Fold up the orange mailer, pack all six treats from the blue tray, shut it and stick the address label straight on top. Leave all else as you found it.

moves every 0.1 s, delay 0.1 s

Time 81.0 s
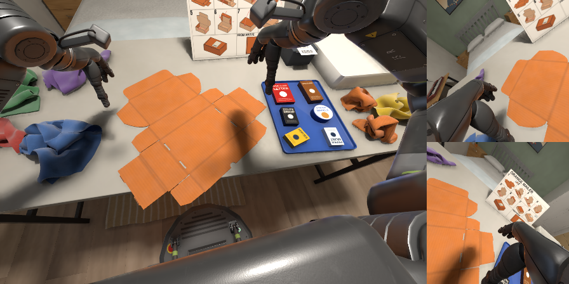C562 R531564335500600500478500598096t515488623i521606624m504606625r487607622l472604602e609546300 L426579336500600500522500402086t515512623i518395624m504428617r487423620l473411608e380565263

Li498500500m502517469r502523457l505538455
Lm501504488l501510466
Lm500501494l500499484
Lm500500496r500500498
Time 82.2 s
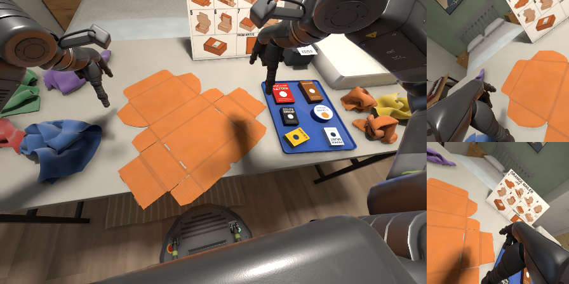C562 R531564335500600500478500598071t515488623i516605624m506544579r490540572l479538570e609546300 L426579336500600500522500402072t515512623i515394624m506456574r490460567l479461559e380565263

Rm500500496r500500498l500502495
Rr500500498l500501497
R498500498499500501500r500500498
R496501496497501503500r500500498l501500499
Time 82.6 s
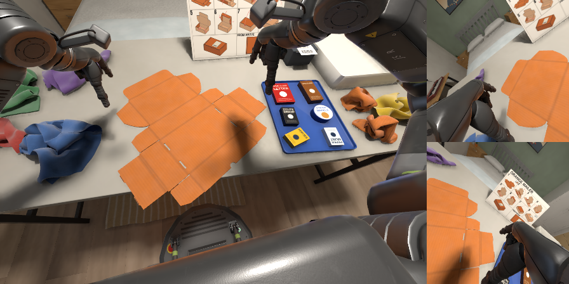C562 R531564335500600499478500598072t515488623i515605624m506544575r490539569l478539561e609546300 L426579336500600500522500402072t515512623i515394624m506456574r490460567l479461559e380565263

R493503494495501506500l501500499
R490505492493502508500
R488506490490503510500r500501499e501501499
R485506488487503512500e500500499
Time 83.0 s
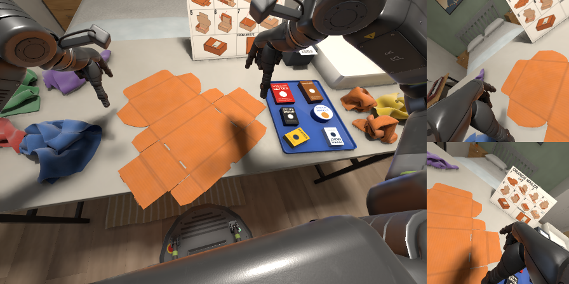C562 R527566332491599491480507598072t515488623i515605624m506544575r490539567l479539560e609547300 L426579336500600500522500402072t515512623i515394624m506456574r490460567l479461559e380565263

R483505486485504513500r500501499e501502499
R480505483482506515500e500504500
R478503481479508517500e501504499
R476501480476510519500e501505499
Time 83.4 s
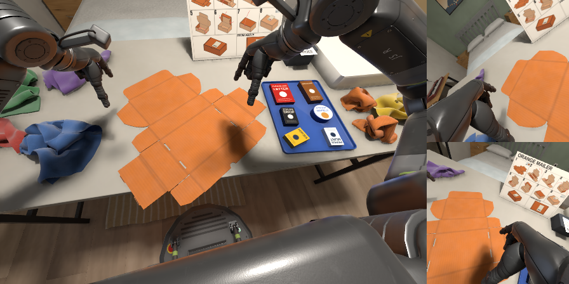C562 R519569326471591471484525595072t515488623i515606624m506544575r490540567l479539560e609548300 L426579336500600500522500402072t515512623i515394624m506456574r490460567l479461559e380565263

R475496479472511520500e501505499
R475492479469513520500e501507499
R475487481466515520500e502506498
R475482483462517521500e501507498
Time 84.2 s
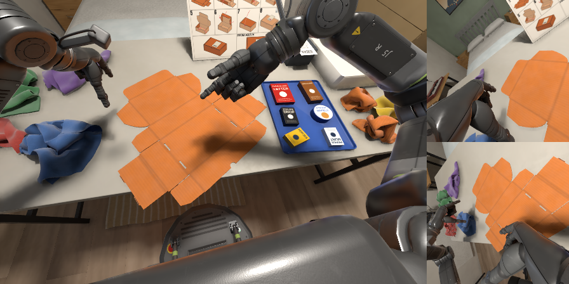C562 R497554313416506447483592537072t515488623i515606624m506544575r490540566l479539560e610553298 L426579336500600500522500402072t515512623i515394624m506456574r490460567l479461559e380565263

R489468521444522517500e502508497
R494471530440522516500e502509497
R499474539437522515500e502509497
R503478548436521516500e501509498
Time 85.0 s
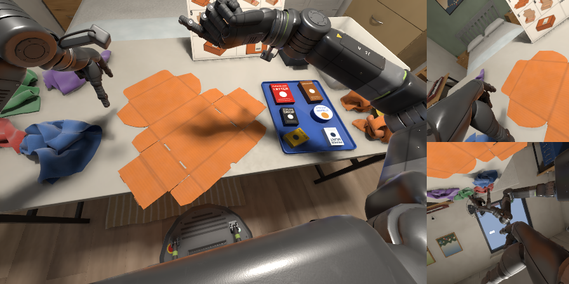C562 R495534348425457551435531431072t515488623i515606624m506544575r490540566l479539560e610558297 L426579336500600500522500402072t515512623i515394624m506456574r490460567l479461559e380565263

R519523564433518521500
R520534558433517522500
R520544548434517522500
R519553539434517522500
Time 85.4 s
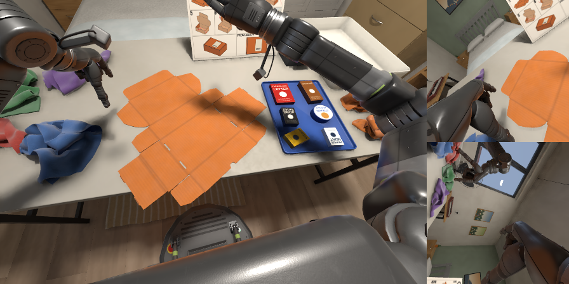C562 R504547379452517586424443469072t515488623i515606624m506544575r490540566l479539560e608561299 L426579336500600500522500402072t515512623i515394624m506456574r490460567l479461559e380565263

R517559528435517522500e493510504
R514560518438518519500
R507550510448518511500
R500531506464516501500
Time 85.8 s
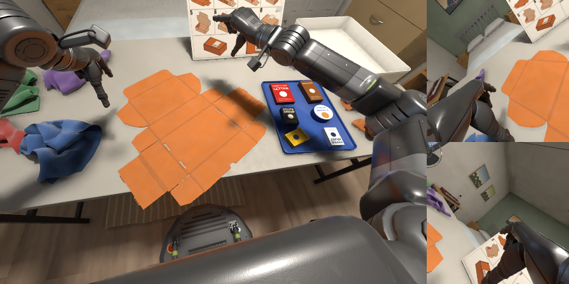C562 R511570388456567560443428539072t515488623i515606624m506544575r490540566l479539560e605564300 L426579335500600500522500402072t515512623i515394624m506456574r490460567l479461559e380565262

R497517504475514495500
R497510502480513492500
R499508499481512491500e479496515
R500505496483512491500e479497514
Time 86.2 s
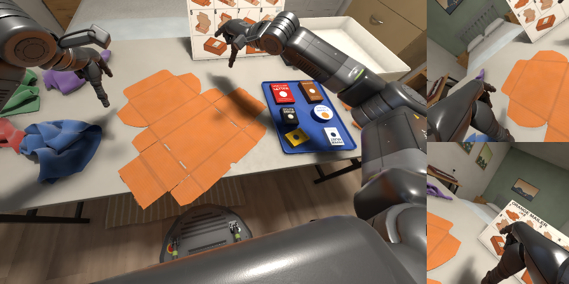C562 R511582389470590531456457579072t515488623i515606624m506544575r490540566l479539560e598563306 L426579335500600500522500402072t515512623i515394624m506456574r490460567l479461559e380565262

R501504494484512491500e480496513
R501502492485511492500e481494512
R502501490486510492500e481494511
R502499489487510492500e482494509
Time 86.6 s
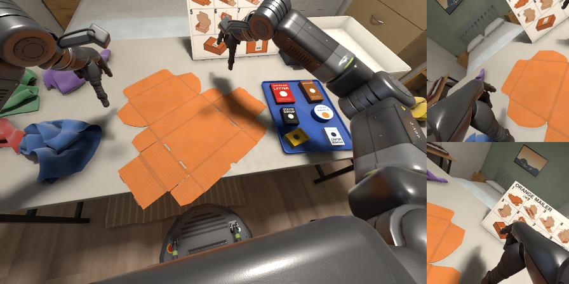C562 R512584386484598513466482592072t515488623i515606624m506544575r490540566l479539560e591561311 L427579335500600500522500402072t515512623i515394624m506456574r490460567l479461559e380565262

R502498488488510492500e482494509
R503497488489509493500e484494508
R503496488490508493500e486495507
R503496488492507494500e487495506
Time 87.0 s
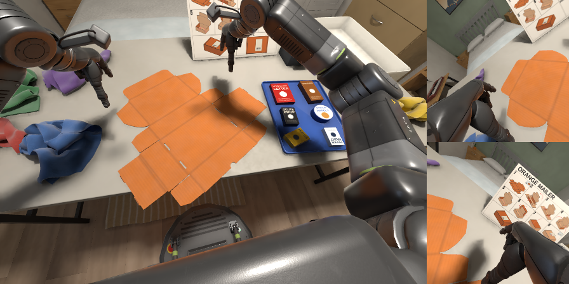C562 R513584381495600498478501598072t515488623i515606624m506544575r490540566l479539560e584559314 L427579335500600500522500402072t515512623i515394624m506456574r490460567l479461559e380565262

R502495489493506494500e488495505
R502495490494506495500e489495504
R502496491495505496500e491496504
R502496493496504497500e493497503
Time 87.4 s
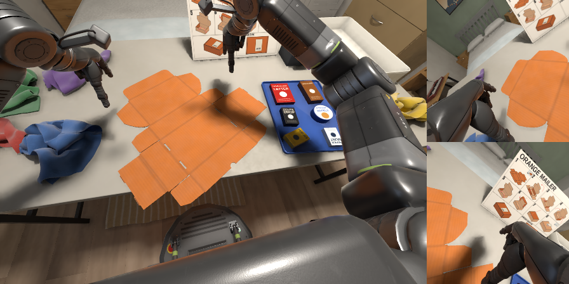C562 R514583376502599488487512599072t515488623i515606624m506544575r490540566l479539560e580558316 L427579335500600500522500402072t515512623i515394624m506456574r490460567l479461559e380565262

R501497495497503497500e494499502
R501496496498502498500
R501498497
hold
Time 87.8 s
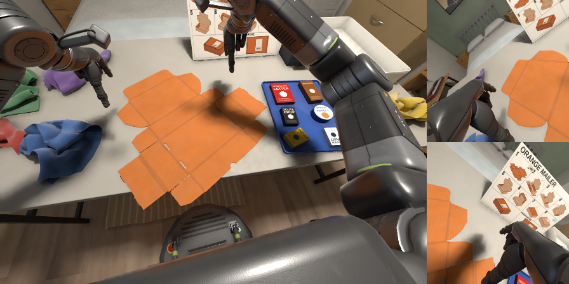C562 R515582374504599485492516598072t515488623i515606624m506544575r490540566l479539560e578556317 L426579335500600500522500402072t515512623i515394624m506456574r490460567l479461559e380565262

hold
hold
hold
R501498498
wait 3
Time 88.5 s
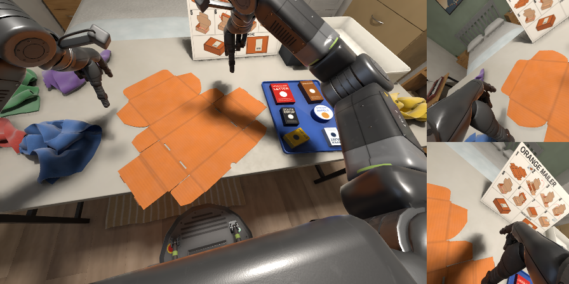C562 R515582374505599484492516598072t515488623i515606624m506544575r490540566l479539560e578556317 L427579335500600500522500402072t515512623i515394624m506456574r490460567l479461559e380565262

Rt500504501i500496501 L494500493497505502500t500496501i500504501
Rt500510501i500491501 L489502486494511504500t500490501i500509501
Rt500511501i500488501 L485503482492514505500t500489501i500512501
Rt500511500i500487496 L485503482491514505500t500489500i500513496
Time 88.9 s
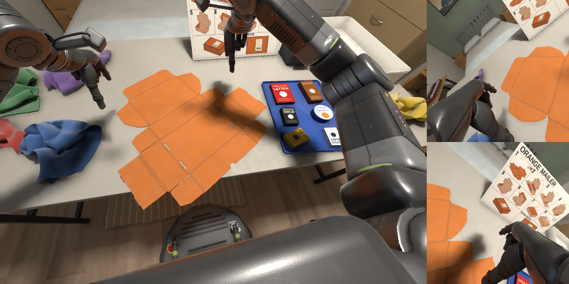C562 R515582374505599484492516598065t515492624i515600625m506544575r490540566l479539560e578556317 L424580333497600496515496401065t515508624i515400625m506456574r490460567l479461559e378565260

Rt500510495i500487489 L485503483491514505500t500490495i500513489
Rt500512488i501486483 L487502484492513505500t500488488i501514483
Rt501512483i501490487 L492501489495508504500t501488483i501510487
Rt500508488i500497493 Lt500492488i500503493
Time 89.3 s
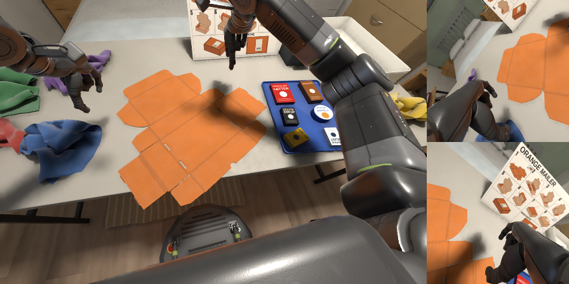C562 R515582374505599484492516598039t515508620i516581614m506544575r490540566l479539560e578556317 L418581326488598485496485401039t516492620i516419614m506456574r490460567l479461559e375563255

Rt500505493i500499498 L500499499500501500500t500495493i500501498
Rt500502499i500499500m500500499r500500499 Lt500498499i500501500r500499499
Rt500504499i500495499m500500497r500500498l500500498 Lt500496499i501505499m500500498r500500498l500500499
Rt500501499i500499500m500499500r500500499l500499500 Lt500499499i500501500m500500501r500500499l500500501 B498497503
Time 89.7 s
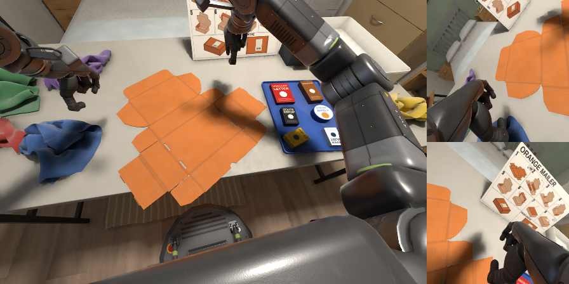C562 R515582374505599484492516598029t516517607i516577607m506544574r490540566l479539560e578556317 L417582325486598484493483402029t516483607i516423607m506456574r490460567l479461559e374563255

Ri500501500m500500501r500500501l500500501 Li500499500m500500501l500500501 B494487512
Rr500500501l500500501 Lm500500501l500500501 B488473525
B483460537
B479451545
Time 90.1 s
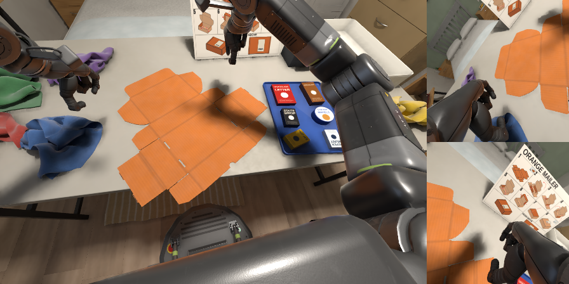C562 R516582374505599484492516598027t516518606i516575607m506544574r490540566l479539560e581556317 L417582324487598484493483402027t516482606i516425607m506456575r490460566l479461560e377563252

B477446550
B477445551
B478449548
B481456541
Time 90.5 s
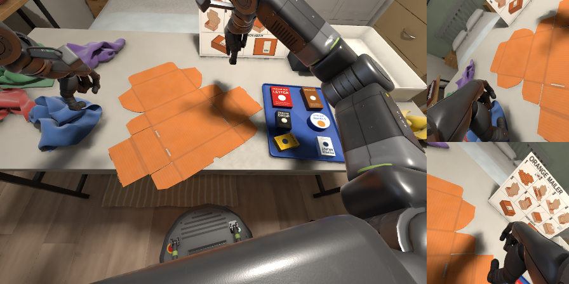C562 R515582374504599485492516598027t516518606i516576607m506544574r490540566l479539560e579556318 L417581325486598485493483402027t516482606i516424607m506456574r490460566l479461560e376563252

B486467531
B492481517
hold
hold
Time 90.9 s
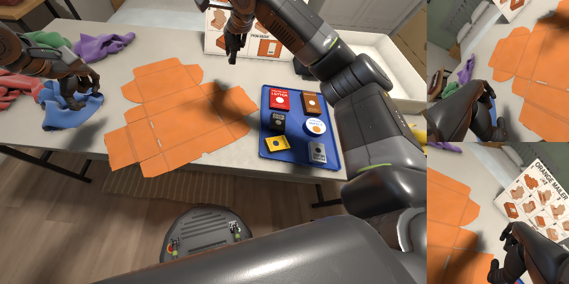C562 R514582375504599484492516598027t516518606i516576607m506544574r490540566l479539560e576556318 L416581325486598485493483402027t516482606i516424607m506456574r490460566l479461560e372563255

hold
hold
hold
hold
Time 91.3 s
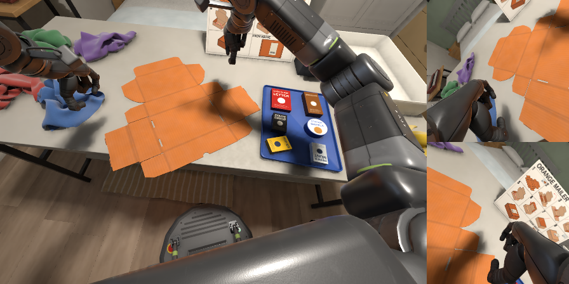C562 R515582374505599484492516598027t516518606i516576607m506544574r490540566l479539560e579556317 L417582325487598484493483402027t516482606i516424607m506456574r490460566l479461560e375563255

hold
hold
R500521500 L500521500
R500543500 L501543500
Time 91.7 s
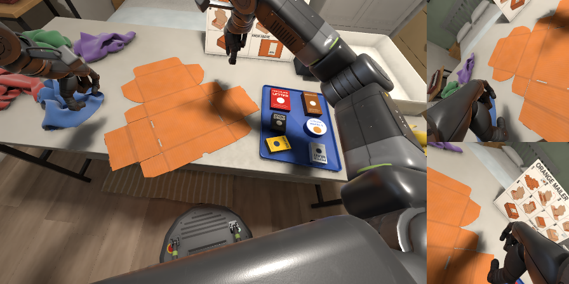C562 R515582374505599484492516598027t516518606i516576607m506544574r490540566l479539560e578556317 L417582325486598484493483402027t516482606i516424607m506456574r490460566l479461560e374563255

R501557500 L501557500
R500552501 L501553501
R500542499 L501543500
R499531499 L501531500
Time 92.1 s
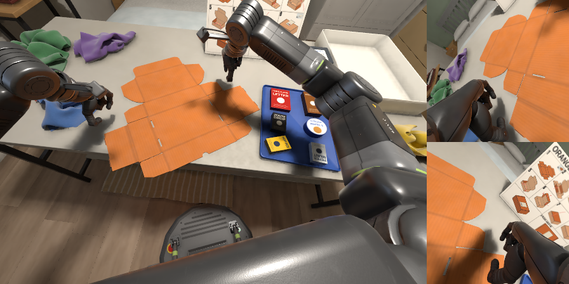C562 R515602375505599484492516598027t516518606i516576607m506544574r490540566l479539560e580566315 L417602325486598484493483402027t516482606i516424607m506456574r490460566l479461560e374571250

R499524499e500508497 L501524500
R499521498 L502521500
R500513499 L502513499
L501504499
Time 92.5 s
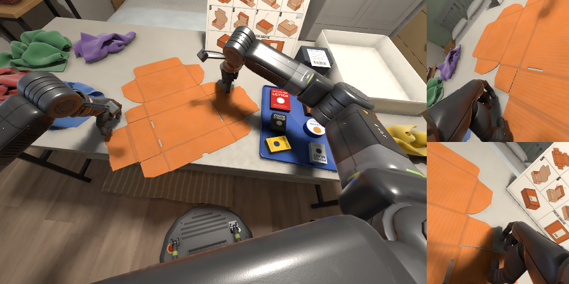C562 R515613375505599484492516598027t516518606i516576607m506544574r490540566l479539560e580571313 L417613326486598484493483402027t516482606i516424607m506456574r490460566l479461560e375576248

hold
hold
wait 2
L501498499
L501497499
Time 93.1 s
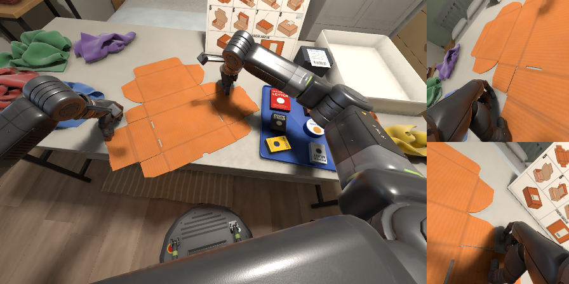C562 R514615375505599484492516598027t516518606i516576607m506544574r490540566l479539560e580572313 L417615326486598484493483402027t516482606i516424607m506456574r490460566l479461560e375576247

hold
hold
hold
R501501499 L500502499
R501503499 L500504499
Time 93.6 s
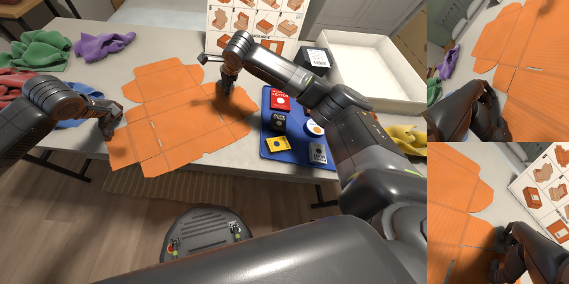C562 R514615375505599484492516598027t516518606i516576607m506544574r490540566l479539560e580572313 L417614326486598484493483402027t516482606i516424607m506456574r490460566l479461560e375576247

R501503499
hold
hold
R496500497 L504499501i499499501
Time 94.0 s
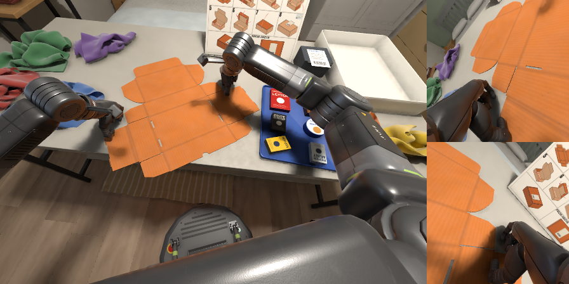C562 R515616375504599485492516598027t516518606i516576607m506544574r490540566l479539560e580572313 L417616326486598485493484402027t516482606i517424607m506456574r490460566l479461560e375577247

R491499495i500501501 L508498503
R489499493 L510498504
R492499496 L510498503500499501500
R497499503500497500500 L512498499500497501500
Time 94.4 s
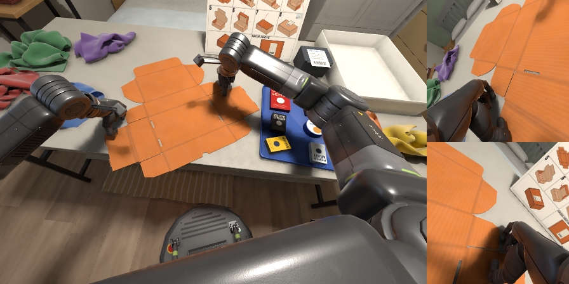C562 R511616373504599485492516598027t516518606i516576607m506544574r490540566l479539560e578573313 L420615327487598484493483402027t516482606i516424608m506456574r490460566l479461560e376577249

R501499510500494500500i500501501 L516499495500494500500
R502500515499491500500 L519500493500493499500
R503500516499491500500i500500501 L522499492500492500500e508504512
R502500517500491500500 L522499493500492500500e509503513
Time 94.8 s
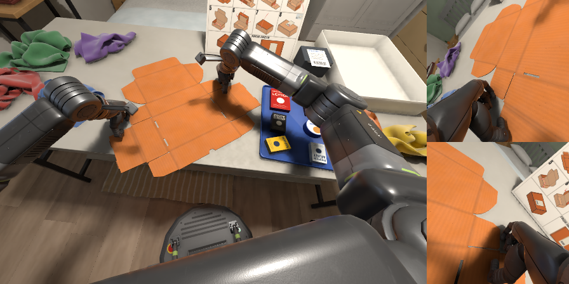C562 R512616378506599485484516597028t516518606i516577608m506544574r490540566l479539560e577572314 L426615325488598483502484401027t516482606i516425608m506456574r490460566l479461560e378579253

R501500519500491500500 L521499495500492500500
R497500523500492500500 L516499503500493500500
R493500527500493501500 L510500510499495500500i500498500
R490500529500493501500 L505499515499495500500
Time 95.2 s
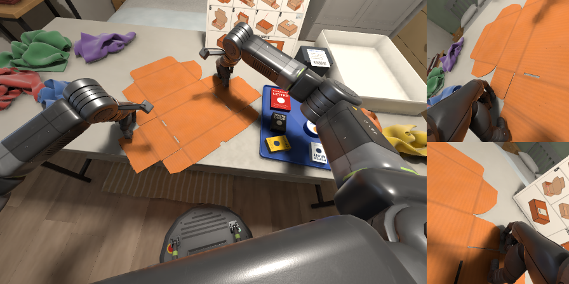C562 R512616387508599485473516595027t516518606i516576608m506544574r490540566l479539560e573570316 L432615325489598482514484402027t516482606i516425608m506456574r490460566l479461560e382581257

R490500528500494500500 L503499516500495500500i499497501
R491500523501496500500 L502499514
R492500518501497500500 L501499512500498500500i499497501
R493500515 L500499512
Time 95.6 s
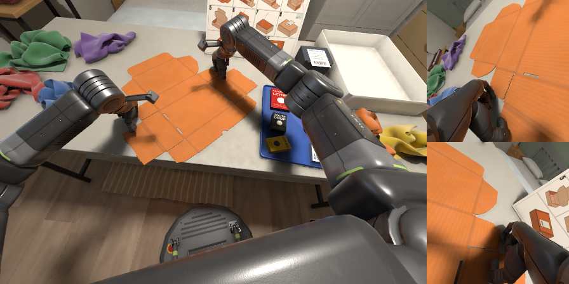C562 R509616397508599486467516593027t516518606i516576608m506544574r490540566l479539560e561567319 L433615330490598481519483403027t516482606i516425607m506456574r490460566l479461560e386581262

R494499514500498500500i500501500 L498499511500499500500i499496501
R499494512500498500500 L496493504
R504485509 L494485496
R506468505 L494469494i500500499
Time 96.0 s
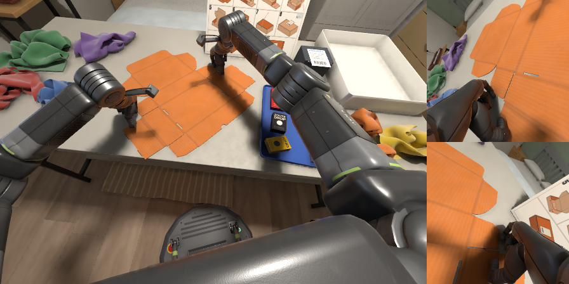C562 R508615403509599486465517592028t516518606i516577608m506544574r490540566l479539560e552564319 L432613333491598481521483404029t516482606i516421608m506456574r490460566l479461560e388580264

R503458501i500499500 L498459496i500502499
R501468499 L500469498
L501488499500500500500i500502500
hold
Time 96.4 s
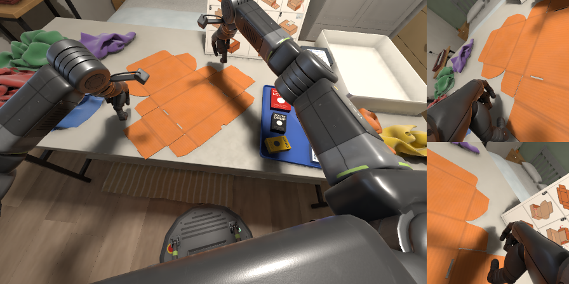C562 R508602404509599486465516592027t516518606i516576608m506544574r490540566l479539560e552557321 L431602332491598481521483404028t516482606i516423608m506456574r490460566l479461560e386575266

hold
hold
hold
hold
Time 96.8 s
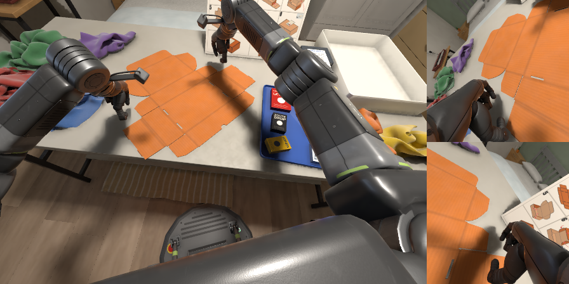C562 R508602404509599486465516592027t516518606i516576608m506544574r490540566l479539560e552557321 L431601332491598481521483404027t516482606i516424608m506456574r490460566l479461560e386575266

R501498498
hold
hold
hold
R502499486501498501500e523507499 L506499507501502500500t499506505i499495505
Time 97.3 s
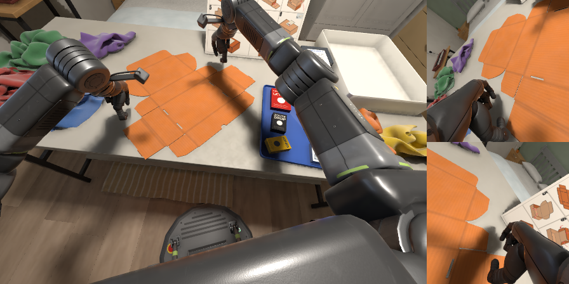C562 R508602404509599486465516592027t516518606i516576608m506544574r490540566l479539560e552557321 L431601332491598481521483404027t516482606i516424608m506456574r490460566l479461560e386575266

R504499473503496502500e543514496 L513498515502504500500t499510512i499489513e509497512
R506500466504495503500 L517497519502505500500t499511514i500493512
R506498460504494504500 L520496522503505500500
R506499452504493504500 L523499526503507499500t498502504i500498503
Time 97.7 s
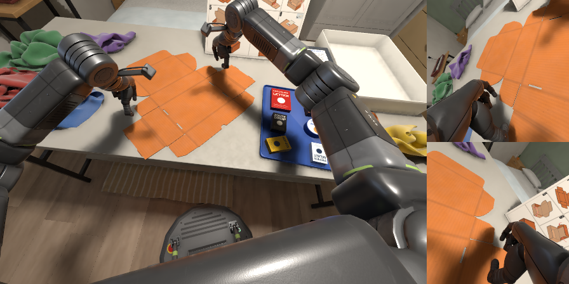C562 R509602394506599491459511591027t516518606i516576608m506544574r490540566l479539560e566562319 L436601339490598483516485402043t515493619i515414620m506456574r490460566l479461560e389574269

R506499447505492504500 L525498530504508499500
R506499445505492505500 L526497531505508500500t500500499
R506499445505491505500e543508478 L526497531505508500500t501501500
R505499445505491505500 L526497531505508500500t501501500
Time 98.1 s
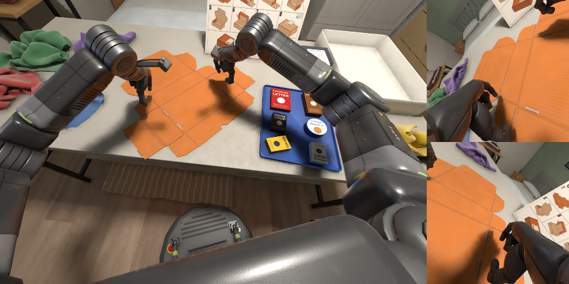C562 R512602374501600499450501586027t516518606i516576608m506544574r490540566l479539560e586569311 L446601351489599490505490401045t514494621i515412622m506456574r490460566l479461560e398574277

R505499445505491505500 L525497531504508499500
R505498446505492505500 L524498531504508499500t499500500
R506499446505492504500 L524497531505508499500
R505499446505491504500 L525498530505508500500
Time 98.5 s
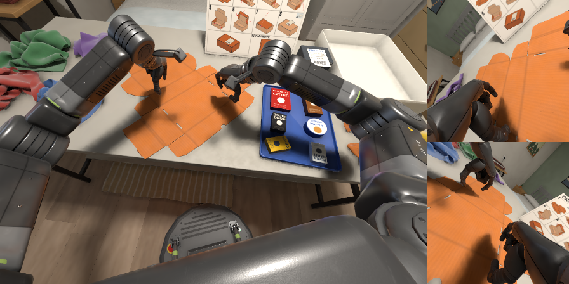C562 R514602352494600507440491579027t516518606i516576608m506544574r490540566l479539560e601571301 L456600365489599496493495400045t514494621i515412622m506456574r490460566l479461560e408572284

R504503454504492504500 L521506525504507500500
R503510466503495503500 L515517519503505500500
R501515480502497502500 L507525511e509508501
R499516491e505502493 L502526504e503510498
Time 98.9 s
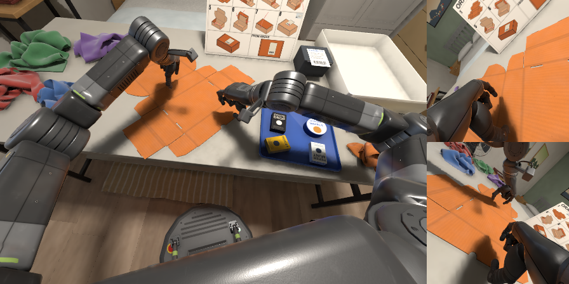C562 R515604337489599512434483573027t516518606i516576608m506544574r490540566l479539560e611571291 L464603374489599500485499401045t514494621i515412622m506456574r490460566l479461560e417571289

R499516498 L500524500501500499500e500511496
R500514499 L499521498
R500510499 L499514498
hold
